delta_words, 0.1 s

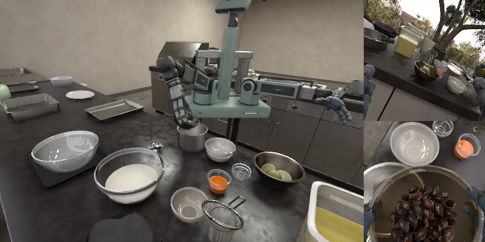R 31 318 717, 38 87 -32, -31 -21 -93, 111, tips 0 -67 147, 12 63 147, -12 60 148. L 702 284 764, -68 7 -73, -68 -43 59, 126, tips 0 75 145, 12 -74 147, -12 -74 147. Camera 492, 1 42 91, 100 -3 0

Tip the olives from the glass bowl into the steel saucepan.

R left 38 down 1 away 31 tipaway 1 ccw 3 tipleft 7 close 15t500529504i500462501m500468500 L right 0
